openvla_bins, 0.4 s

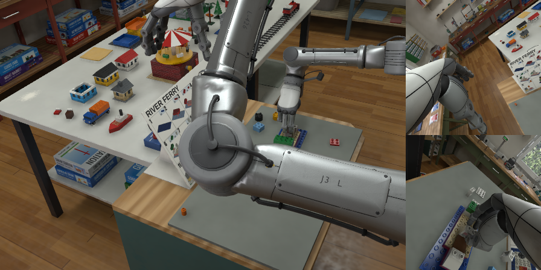R 307 -29 1452, 5 80 60, -41 56 -72, 19, tips 15 32 134, 26 67 135, 8 67 135, -11 46 61. L -42 -173 828, 6 80 60, 90 21 -37, 104, tips 9 10 133, 25 -112 135, 6 -113 135, -11 -113 131. Base. Camera 957, -6 -80 -60

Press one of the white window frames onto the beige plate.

127 118 121 128 128 128 62 128 129 128 127 128 128 127 128 128 128 126 133 128 128 128 128 128 128 255 128 128 128 128 128 128 128 128 128 128 128 128 128 128 128
